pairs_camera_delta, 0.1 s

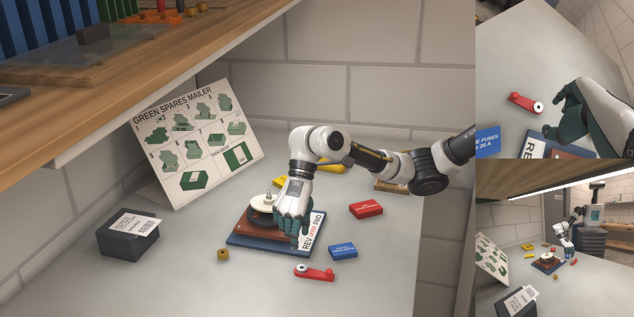R 144 182 1125, 10 89 44, -48 43 -77, 27, tips 15 18 124, 16 76 126, 6 44 74, -10 40 66, -21 39 60. Base. Camera 1620, -8 -89 -45

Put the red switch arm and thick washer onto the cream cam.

position x=+13 y=+34 z=-15 rotation rx=-0.2 ry=-4.9 rz=-1.4 thumb thumb_x=+0 thumb_y=+0 thumb_z=+0 middle middle_x=-1 middle_y=+0 middle_z=-1 little little_x=+0 little_y=+0 little_z=+0 | base forward=+0 left=+0 turn_left=+0.0
